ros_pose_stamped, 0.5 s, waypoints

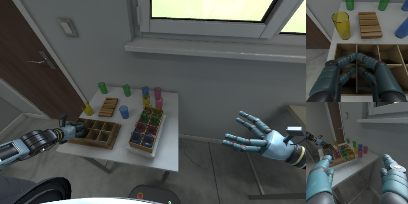R 370 -247 265, 57 79 -22, 81 -58 -2, 112, tips 19 -66 131, 19 66 131, -19 66 131, -19 -66 131. L 365 460 67, 68 0 -73, 1 -100 1, 0, tips 19 6 130, 19 -8 130, -19 -8 131, -19 7 131. Base. Camera 128 14 628, 65 11 -75, 16 -99 0
right_pose: {position: {x: 0.3699, y: -0.2471, z: 0.2648}, orientation: {x: -0.698, y: -0.352, z: -0.552, w: 0.290}}
right_gripper: {position: 0.1117}
right_thumb: {thumb_x: 0.0186, thumb_y: -0.0659, thumb_z: 0.1312}
right_index: {index_x: 0.0186, index_y: 0.0657, index_z: 0.1312}
right_middle: {middle_x: -0.0186, middle_y: 0.0657, middle_z: 0.1312}
right_ring: {ring_x: -0.0186, ring_y: -0.0657, ring_z: 0.1312}
left_pose: {position: {x: 0.3655, y: 0.4597, z: 0.0671}, orientation: {x: 0.930, y: 0.008, z: 0.368, w: 0.001}}
left_gripper: {position: 0.0000}
left_thumb: {thumb_x: 0.0186, thumb_y: 0.0055, thumb_z: 0.1304}
left_index: {index_x: 0.0186, index_y: -0.0076, index_z: 0.1305}
left_middle: {middle_x: -0.0186, middle_y: -0.0082, middle_z: 0.1308}
left_ring: {ring_x: -0.0186, ring_y: 0.0074, ring_z: 0.1310}
base: {forward: 0.0000, left: 0.0000, turn_left: 0.000}

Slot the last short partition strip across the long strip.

right_pose: {position: {x: 0.3706, y: -0.2470, z: 0.2646}, orientation: {x: -0.698, y: -0.352, z: -0.552, w: 0.290}}
left_pose: {position: {x: 0.3659, y: 0.4599, z: 0.0670}, orientation: {x: 0.930, y: 0.008, z: 0.367, w: 0.001}}
left_gripper: {position: 0.0119}
left_thumb: {thumb_x: 0.0186, thumb_y: 0.0143, thumb_z: 0.1313}
left_index: {index_x: 0.0186, index_y: -0.0145, index_z: 0.1314}
left_middle: {middle_x: -0.0186, middle_y: -0.0146, middle_z: 0.1308}
left_ring: {ring_x: -0.0186, ring_y: 0.0143, ring_z: 0.1310}
base: {forward: 0.0000, left: 0.0001, turn_left: 0.000}
